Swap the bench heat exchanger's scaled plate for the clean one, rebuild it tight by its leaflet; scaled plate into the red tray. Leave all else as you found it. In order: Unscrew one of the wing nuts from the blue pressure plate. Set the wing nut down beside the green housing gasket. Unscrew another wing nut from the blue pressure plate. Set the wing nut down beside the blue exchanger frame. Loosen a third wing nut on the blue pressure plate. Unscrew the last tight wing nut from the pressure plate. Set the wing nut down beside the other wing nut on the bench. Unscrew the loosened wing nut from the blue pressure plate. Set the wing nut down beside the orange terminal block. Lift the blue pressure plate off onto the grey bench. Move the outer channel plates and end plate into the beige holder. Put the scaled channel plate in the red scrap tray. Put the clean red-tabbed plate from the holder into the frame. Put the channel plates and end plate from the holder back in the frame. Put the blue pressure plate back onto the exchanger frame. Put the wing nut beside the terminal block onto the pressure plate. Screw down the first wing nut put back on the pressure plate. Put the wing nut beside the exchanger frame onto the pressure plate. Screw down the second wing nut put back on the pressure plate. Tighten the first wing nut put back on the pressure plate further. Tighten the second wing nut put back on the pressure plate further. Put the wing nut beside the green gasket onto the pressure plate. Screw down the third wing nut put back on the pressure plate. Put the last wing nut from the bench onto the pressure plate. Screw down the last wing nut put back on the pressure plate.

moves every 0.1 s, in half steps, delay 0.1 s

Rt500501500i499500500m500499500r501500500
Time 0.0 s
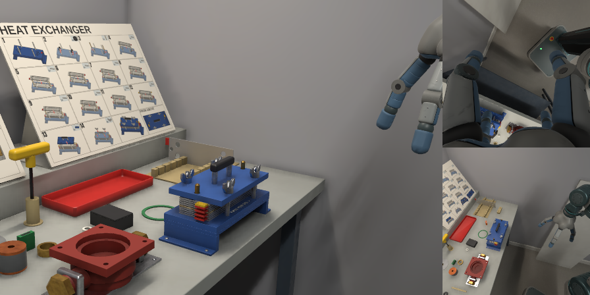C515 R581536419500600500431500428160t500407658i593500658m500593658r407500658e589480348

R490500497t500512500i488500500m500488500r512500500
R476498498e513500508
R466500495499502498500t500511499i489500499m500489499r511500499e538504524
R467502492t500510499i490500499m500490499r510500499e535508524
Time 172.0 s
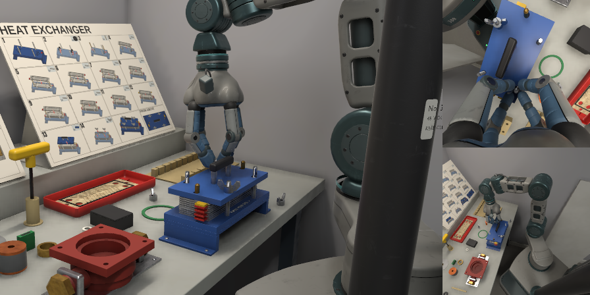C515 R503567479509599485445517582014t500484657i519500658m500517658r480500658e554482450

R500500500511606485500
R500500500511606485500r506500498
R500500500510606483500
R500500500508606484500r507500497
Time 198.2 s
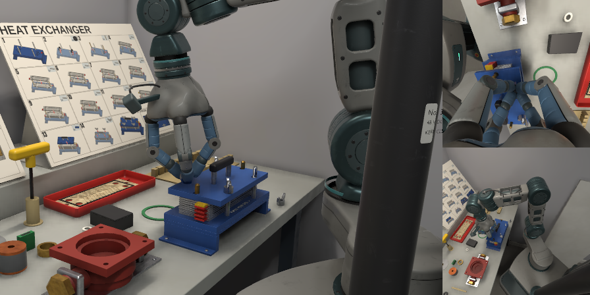C515 R490567457517599500489502599011t500485655i511500654m500514656r487500655e548483444

hold
R502502499500506500500
R502502499507540500500
R500502500512570499500
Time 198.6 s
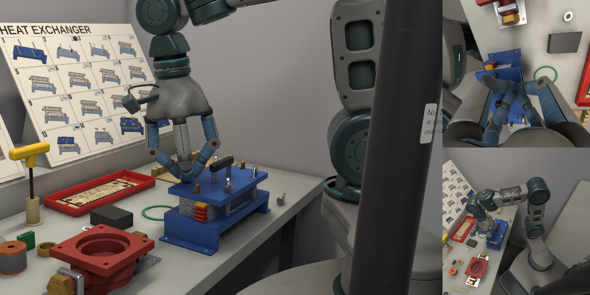C515 R490567457517599500490502600011t500485655i511500654m500514656r488500655e548483444

R500502500510556500500
R500502500504524499500
hold
Ri496500498m501492495
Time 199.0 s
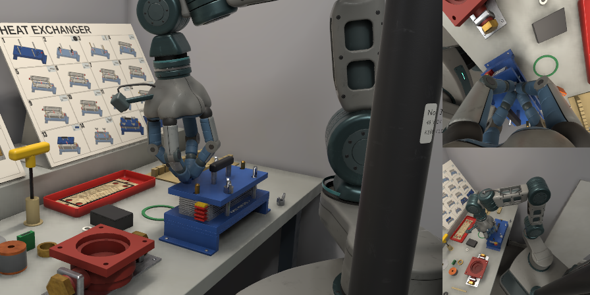C515 R490567457517599500524496597011t500485655i511500654m500515656r488500655e548482444

R502502499502506499500
R502502499507532500500
R500500500510554500500
R500500500507542500500
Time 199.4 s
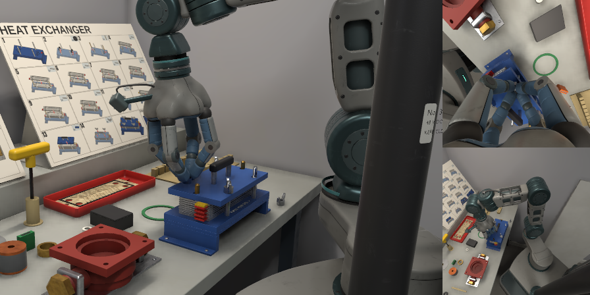C515 R490567457517599500533494594011t500485655i511500654m500515656r488500655e547482444

R500502500503518498500
hold
hold
R502500499506532501500
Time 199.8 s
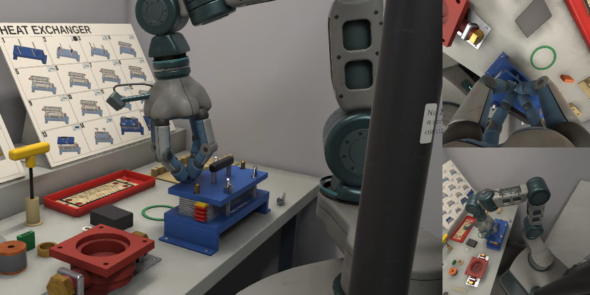C515 R490567457517598500550491586011t500485655i511500654m500515656r488500655e547482444

R502500499510556500500
R502502499509544498500
R502502499503518498500
hold
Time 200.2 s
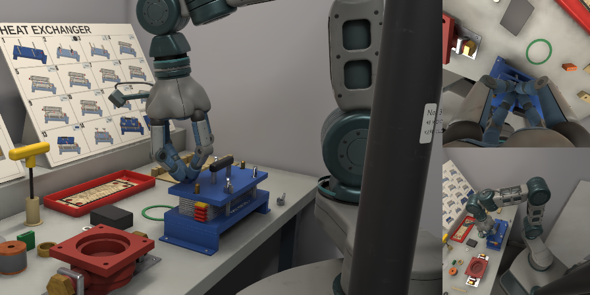C515 R490567457517599500570488570011t500485655i511500654m500515656r488500655e547482444

hold
R502500499504532499500
R502500499510558500500
R502502499509546498500
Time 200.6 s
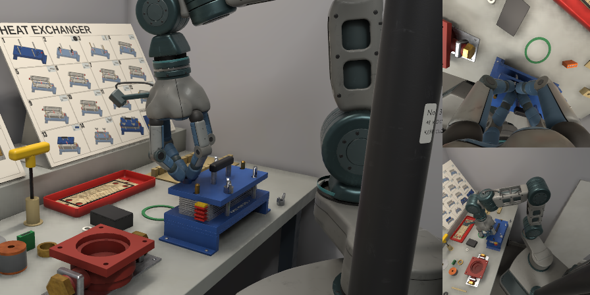C515 R490567457517599500577487563011t500485655i511500654m500515656r488500655e547482444

hold
hold
hold
R502500499504530499500t500502500m501491495
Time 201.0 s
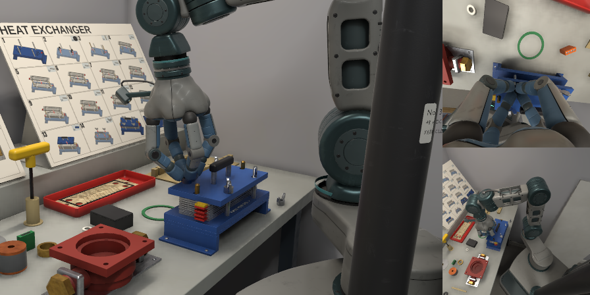C515 R490567457517599500587485546011t500485655i511500654m500515656r488500655e547482443

R502500499509556498500
R502502499509546498500
Rm501491495
Rm501491495
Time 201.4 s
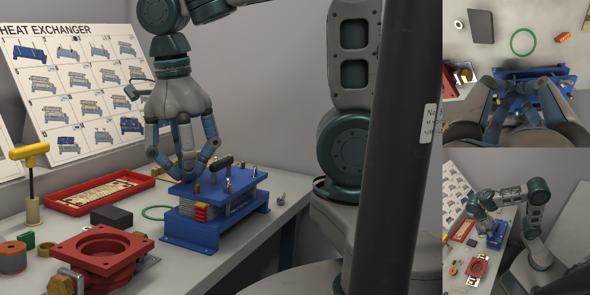C515 R490567457517599500596484521012t500485656i511500654m500515656r488500654e547482443

Rm501491495
R502502499500506497500m501491495r503500498
R502502499504532499500m501492495
R502502499509554498500m502492495
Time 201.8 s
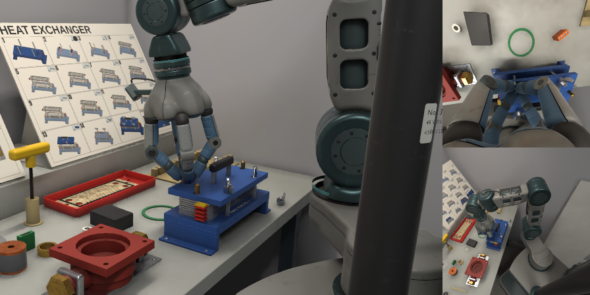C515 R490567457517599500597483516012t500485656i511500654m500515656r488500654e547482443

R502500499506544498500m502491495
Rm502491496
Ri495501498m502491496
Rm502492496
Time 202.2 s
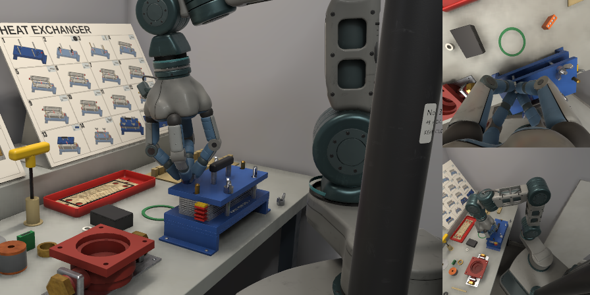C515 R491567457517599500598483492011t500485656i511500654m500514655r488500654e547482443

R499500498500496500500i496500498m501494497r502500499
R499496498497474500500t500501500i499500499m500498499r501500500
R500488497492454499500t500499500i501500500m500501500r499500500
R500478500493462500500
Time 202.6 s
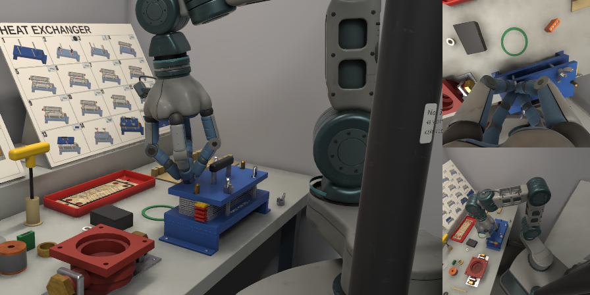C515 R491566457517598500598483504010t500484656i512500655m500514655r487500655e547482443

R500472500
R500480500t500499500i501500500m500502500r498500500
R500492500499492498500t500497502i505500503m500503502r494500503
R500500500492452499500t500501500i501500501m500499500r499500501
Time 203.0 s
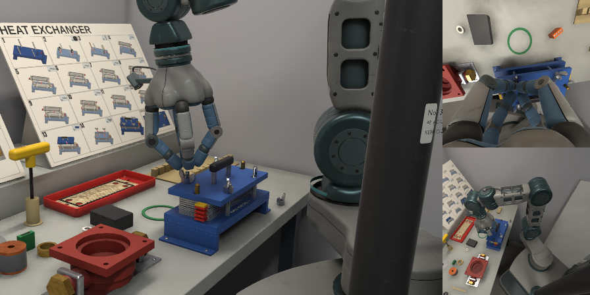C515 R491562457517599500597483517013t500483656i513500654m500516655r486500654e548482442

R500502500483408500500t500498501i505500502m500503501r495500502
R500500500478384501500t500502499i498500499m500497499r502500499
R500500500478380501500t500499500i503500501m500502501r497500501
R500500500478380501500t500502499i497500499m500497499r503500499
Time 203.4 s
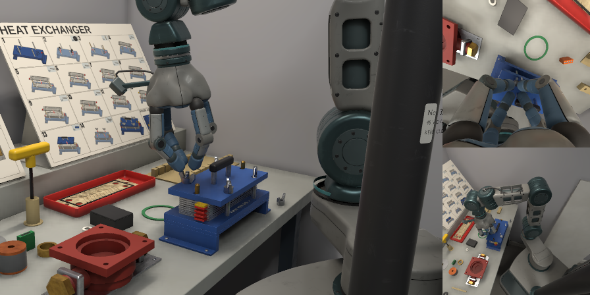C515 R491562457517598500566489574014t500483657i516500656m500516656r483500656e548482443

R500500500478380501500t500504498i493500497m500494497r507500497
R501500502478380501500t500507497i490500495m500490495r510500495
R500500500478378501500t500505498r508500496
R500500500478380501500r505500498
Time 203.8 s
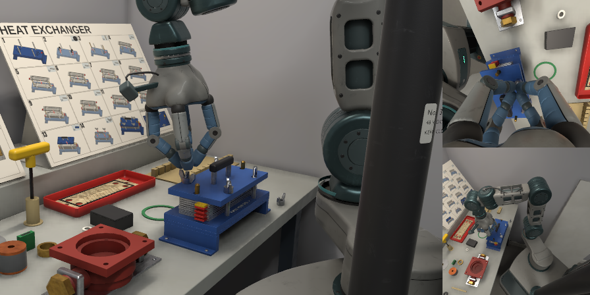C515 R491562457517598499485503599006t500487655i511500654m500512654r489500654e548482444

R500500500478380501500t500495503i507500504m500506504r493500504
R500500500478380501500
R500500500481380501500
R500502500481386501500m500503501
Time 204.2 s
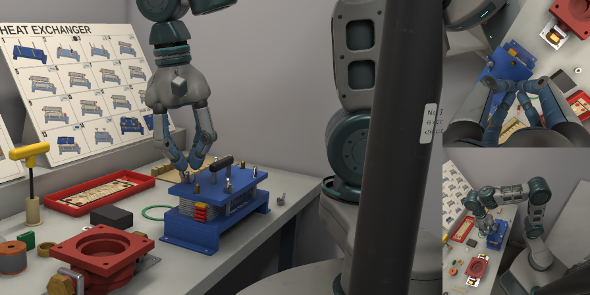C515 R491562457517598499415515551013t500483657i516500657m500516657r484500657e548482444

R500504500483400500500
R500518500490440500500
R500532500496478501500
R500526500
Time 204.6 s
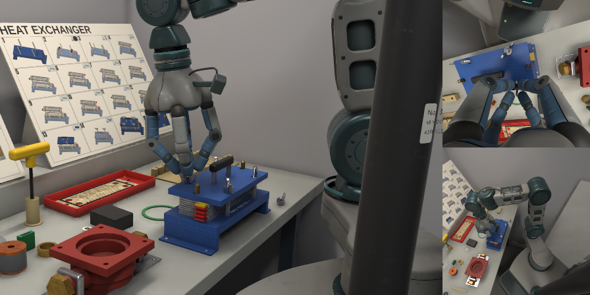C515 R491564457517599500402517495016t500483657i517500658m500518657r482500657e548482444

R501510502500500500500
hold
R502500499
R500500500500506500500t500498501
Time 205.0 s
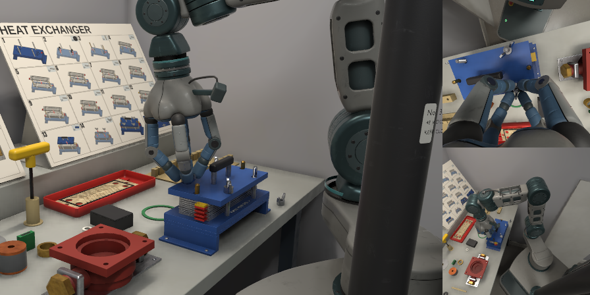C515 R491567457517598500402517494015t500484657i517500658m500518657r482500657e547483445

R500500500506528501500
R502500499510554500500t500497501
R503500498512568499500
R503500498512566499500
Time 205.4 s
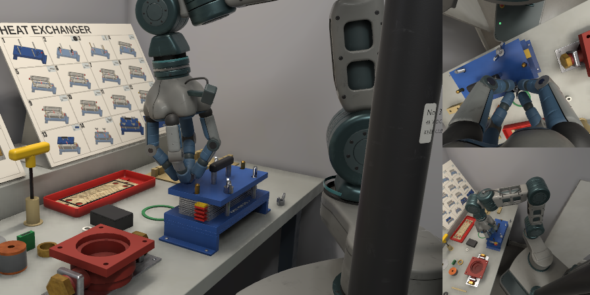C515 R490567457517598499403517519016t500483657i517500658m500518658r482500657e547483444

R502500499508542501500
Rm500497499
R500502500500504500500
hold
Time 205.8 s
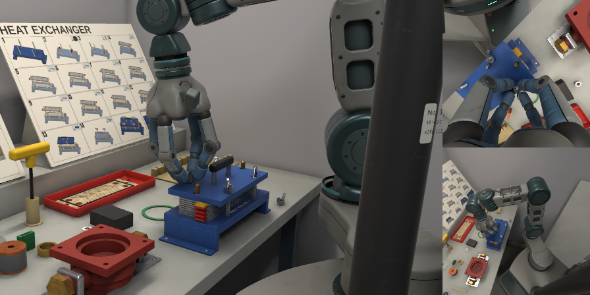C515 R491567457517599500411515542020t500481658i517500658m500520658r482500657e548482444

Rt500501500m500496499
R502500499502508499500
R502500499507532500500
R500502500510556500500m500495498
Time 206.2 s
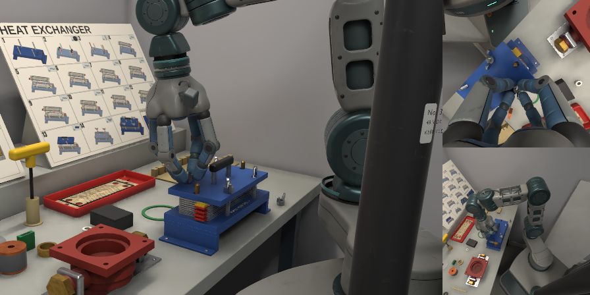C515 R491567457517598500413516546020t500481658i517500658m500520658r482500657e547482444

R500502500507546500500t500502499
Rt500507497m500493497e502504506
R505502506t500509496m500492497
Rt500510496m500492497
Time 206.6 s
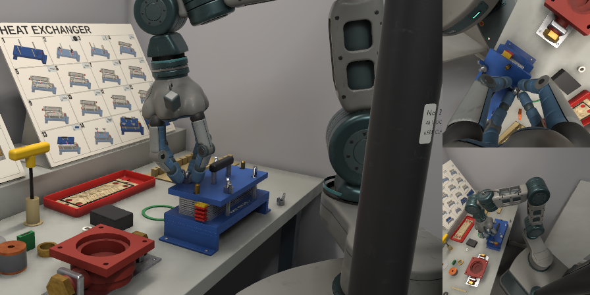C515 R490567456517599500425513565026t500476660i517500658m500521659r482500657e547482444

Rt500511495m500491496
R505500506500500500500t500510495i503500500m500493496r498500500
R505496506497482500500
R505488506494464499500t500510495m500492496
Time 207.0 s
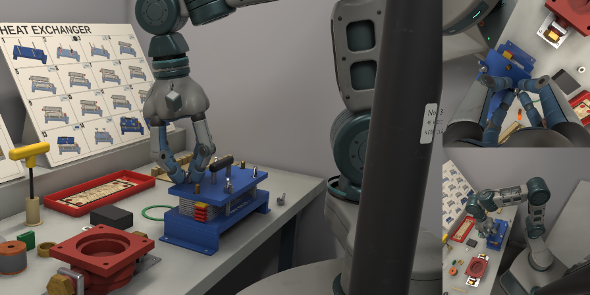C515 R490567456517599500424513563026t500477659i518500658m500522658r481500657e548483445

R503476508494470499500t500511495
R504466509498486501500t500507495i503500500m500495496r496500500
R529458523498484504500t500499499m500496496
R561454542495470506500t500492503m500499498r497500500
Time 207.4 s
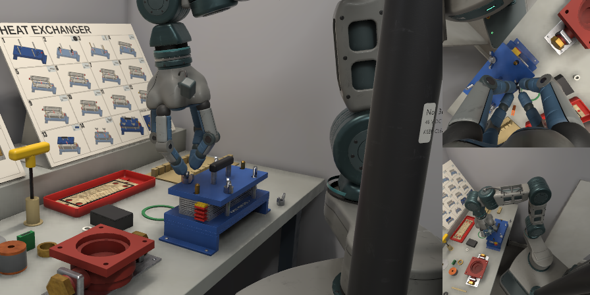C515 R491562457517599500414515548013t500486654i521500658m500518656r479500657e549482444

R584468557496462508500t500492504m500505502
R591488567496460508500m500506503
R596500571496460508500
R599500571496460508500t500499500
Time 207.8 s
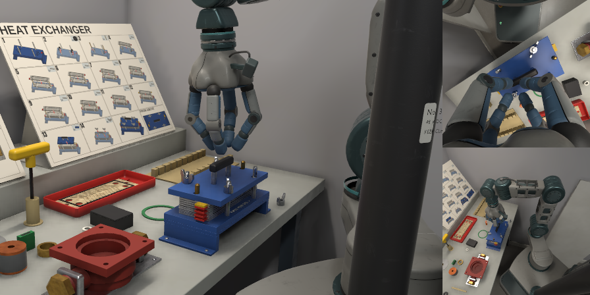C515 R508556470511599499403510522024t500478658i523500658m500521657r477500657e565481443

R601500570499460508500
R597506568499460508500
R585532562500458507500
R571558552500460507500
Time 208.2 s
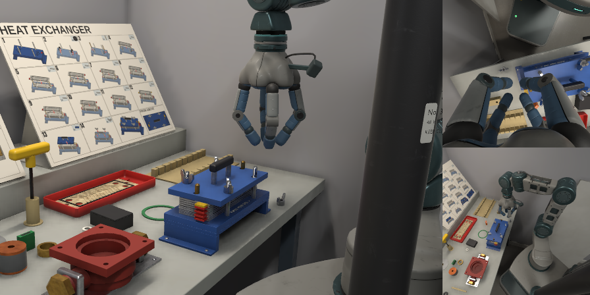C515 R529557485504600499400504493026t500477657i523500658m500522657r477500657e579481439

R542568531501468504500
R519560513501476504500
R504536502
R500512500501496502500
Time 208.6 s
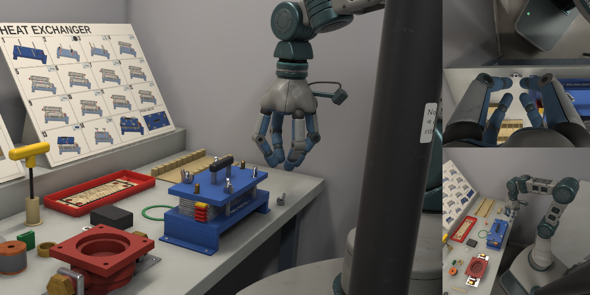C515 R536570491500600499404500472026t500477657i523500658m500522657r477500657e581481440

hold
hold
R500526500
R500554500500498500500
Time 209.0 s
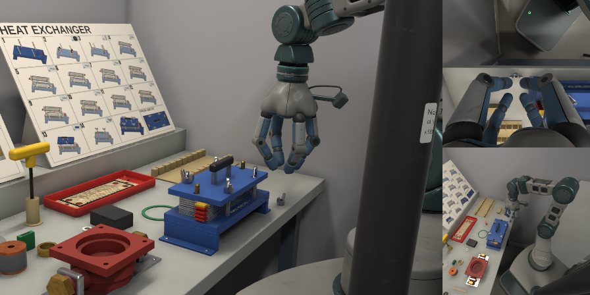C515 R536571491499600500404500471026t500477657i523500658m500522657r477500657e581481440

R500568500
R500566500500498500500
R500558500
R500544500
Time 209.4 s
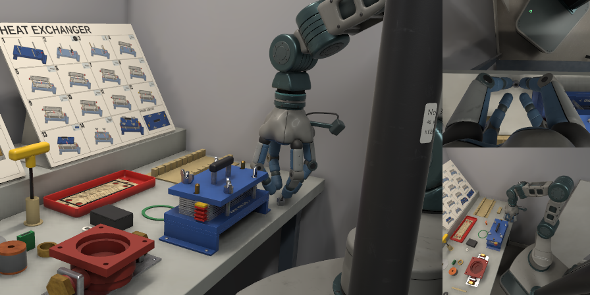C515 R536585491500600500405500470026t500477657i523500658m500522657r477500657e577482444

R500524500
hold
hold
Rt500505500i495500500m500495500r504500500
hold
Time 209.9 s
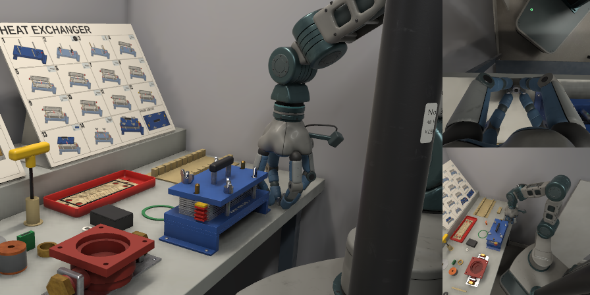C515 R536589491500600500405500470026t500477657i522500657m500522657r477500657e575482447

Ri495500500r505500500
Rt500505500i495500500m500495500r505500500
Ri495500500m500495500r505500500
Rt500505500i495500500m500495500r505500500
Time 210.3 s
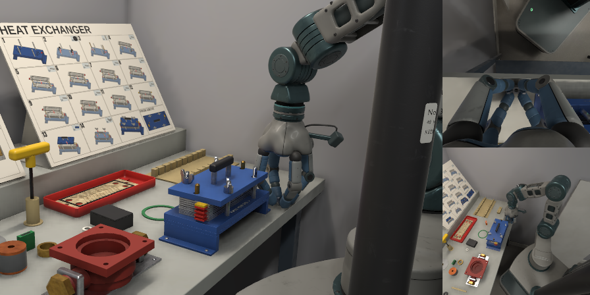C515 R536589491500600500405500470016t500483657i517500657m500517657r482500657e575482447

Rt500501500i499500500m500499500r501500500
Rt500503498i495500497m500494497r505500497
Rt500506496i490500494m500490494r510500494
Rt500508495i488500493m500487493r512500493
R502502499m500488494r511500494
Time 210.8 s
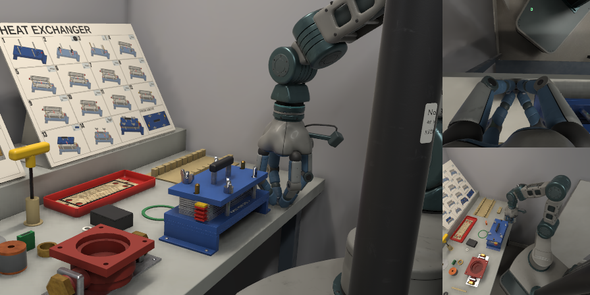C515 R536589491500600500405500470012t500485657i515500657m500515657r484500657e575482447

R502494499
R502484499t500507497
R500466500
R500454500
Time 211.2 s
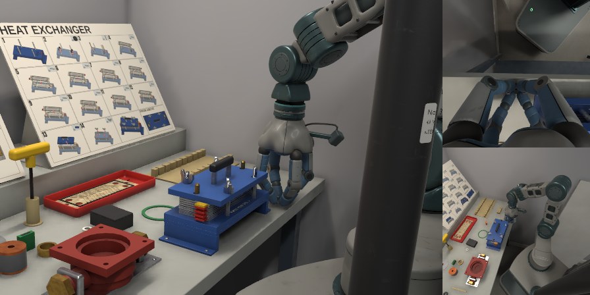C515 R536588491500600500405500470011t500485656i514500657m500515657r485500657e576482446

R500466500
hold
hold
hold
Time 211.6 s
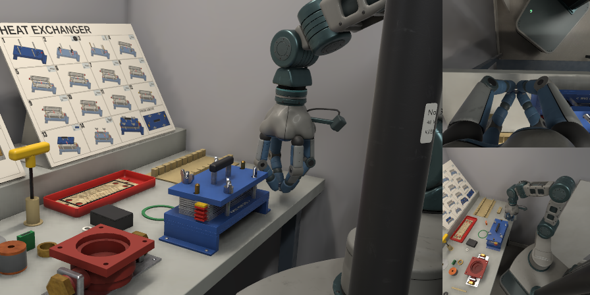C515 R536581491500600500405500470011t500485657i514500657m500515657r485500657e578482443

R499464498500482500500
R496428495502462499500
R487398482502444499500
R474390467499434498500
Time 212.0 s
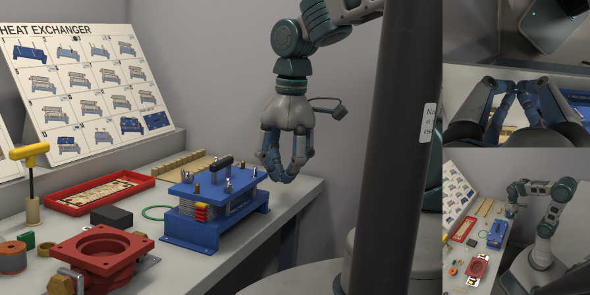C515 R536574490500600500409500458011t500485657i514500657m500515657r485500657e580481440

R452416438499430498500
R437454415499430498500
R436496413500436500500
R448524429498446501500
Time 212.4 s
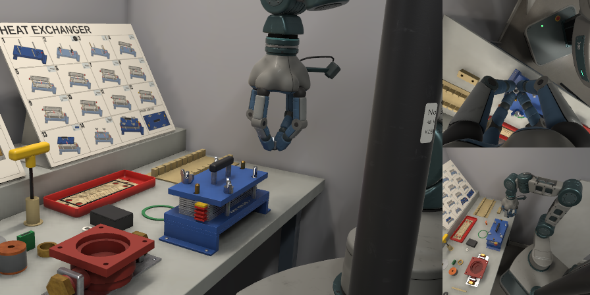C515 R528557479500600501439501421011t500485657i514500657m500515657r485500657e585482436

R469530458497468500500
R488524484497488500500
R499516498
R501512502t500505497i492500496m500491495r508500496
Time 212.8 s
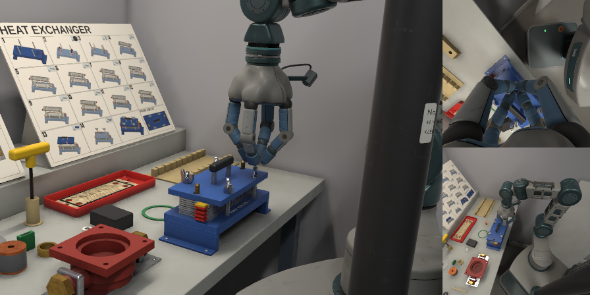C515 R520562469501600500461501408011t500485657i514500657m500515657r485500657e583482437

R500510500t500502500i497500499m500497499r503500499
R500512500t500499500i501500500m500501500r499500500
R500512500t500497500i503500500m500503500r497500500
R500510500t500496500i504500500m500504500r496500500
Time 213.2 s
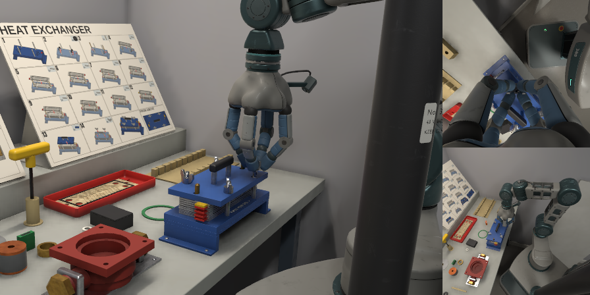C515 R521564469500600500461500408013t500484657i516500657m500516658r484500657e583482437

R500506500t500497500
Rt500498500i503500500m500503500
Rt500498500
Ri502500500r499500500
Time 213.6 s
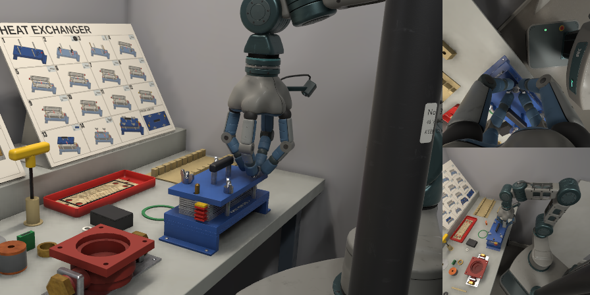C515 R520566469500600500461500408021t500480657i520500657m500520657r480500657e582482438

Rt500494500i506500500m500506500r494500500
R502500506t500485500i516500500m500515500r484500500
R505500511
R506498515
R506498515m500505500
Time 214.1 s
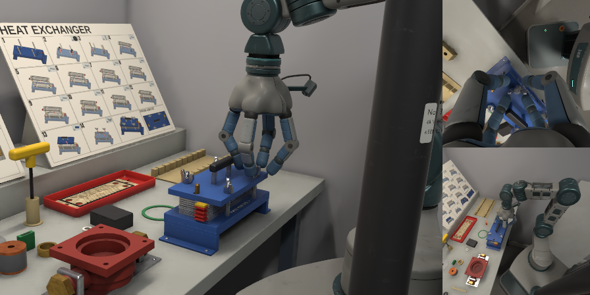C515 R521566470500600500461500408045t500467657i532500657m500531658r468500657e582482437

R504498512
R503498510
R490500517503498500500
R481500529
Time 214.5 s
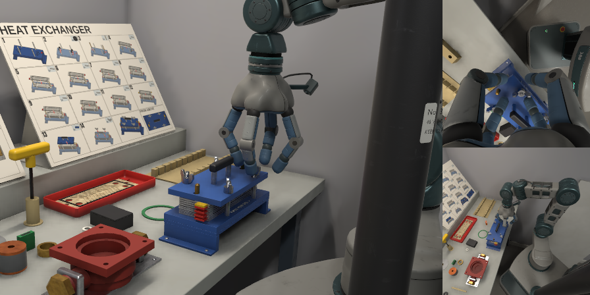C515 R522566473500600500461500408053t500464657i536500657m500536658r464500657e582481438

R490500540500500500500
R508500544
R526500533
R535502514
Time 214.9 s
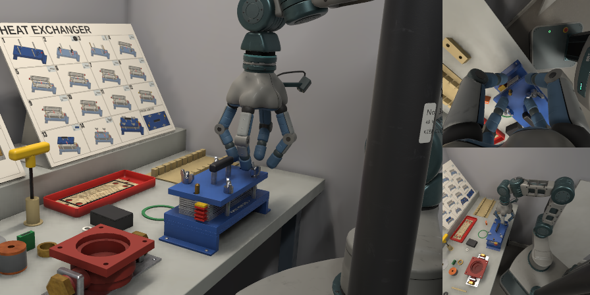C515 R520566480500600500462500408054t500464657i536500657m500537658r464500657e577481440

R538504492m500496499
R540506470m500495499
R523504453m500496499
R504502448
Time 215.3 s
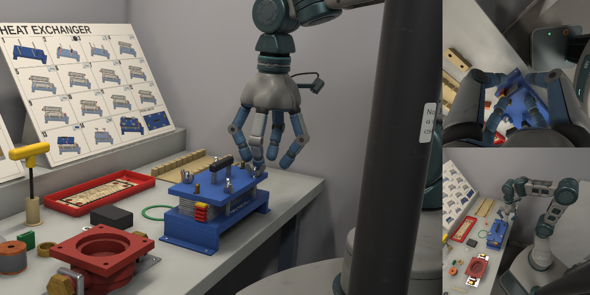C515 R527566480499600501461500408052t500464657i536500657m500535657r464500657e582481437

R479500461m500504501
R463498483m500506502
R457498512m500507502
R459498532m500507502
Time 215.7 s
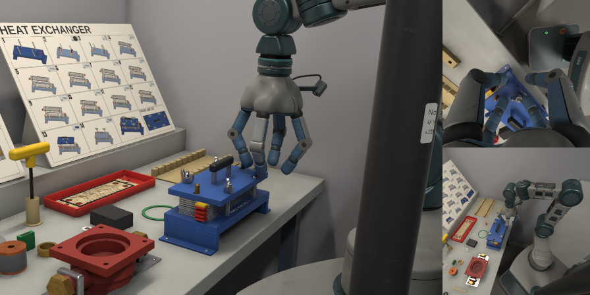C515 R525566473500600501461500408047t500464657i536500657m500531656r464500657e584482436

R477500547m500506501
R501502549
R523500535m500498500
R533500518m500494499
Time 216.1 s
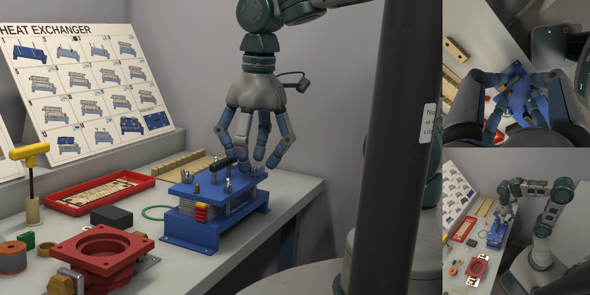C515 R520566480500600500462500408059t500464657i536500657m500543659r464500657e577481440

R538502497m500492499
R541506478m500491498
R534506455m500492499
R514504448
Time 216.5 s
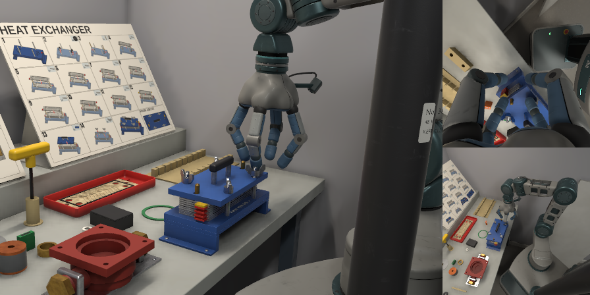C515 R526566481499600500461500408054t500464657i536500657m500537658r464500657e581481438

R487502455
R467498472m500505501
R456498498m500507502
R457498522m500508502
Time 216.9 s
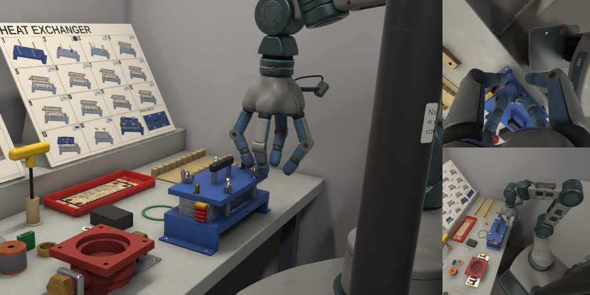C515 R526566473500600501461500408045t500464657i536500657m500529656r464500657e585482436

R471500541m500508502
R491500552m500504501
R514500542e495500514
R527500527m500496499
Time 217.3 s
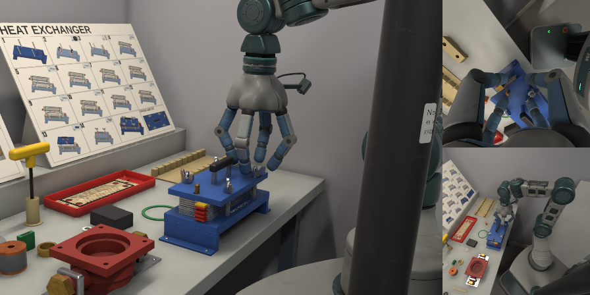C515 R520566479500600500462500408059t500464657i536500657m500542659r464500657e577481440

R536502506m500493498
R538504487m500492498
R537506463m500492498
R525504449m500495499
